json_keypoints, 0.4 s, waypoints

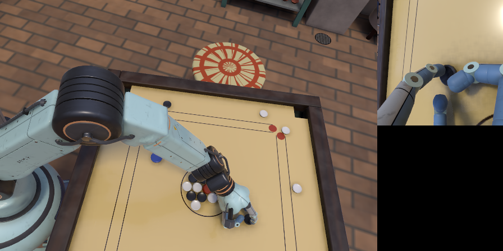R 620 -190 18, 53 -55 -65, -45 47 -76, 10, tips 0 0 147, 17 9 109, -16 10 108. Base. Camera 348 -272 800, 16 47 -87, 98 -18 8
{"arm": {"points": [556.6, -124.0, 95.8, 626.8, -196.6, 29.4, 613.6, -182.7, 6.8], "thumb": [0.0, -0.1, 147.0], "index": [16.9, 9.4, 108.6], "middle": [-16.3, 9.7, 108.3]}, "base": [0.0, 0.0, 0.000]}

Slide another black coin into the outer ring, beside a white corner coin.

{"arm": {"points": [517.8, -112.3, 94.3, 589.5, -183.0, 27.3, 575.6, -169.3, 4.7], "thumb": [0.0, 0.5, 146.2], "index": [17.0, 9.5, 108.9], "middle": [-16.6, 9.4, 108.9]}}
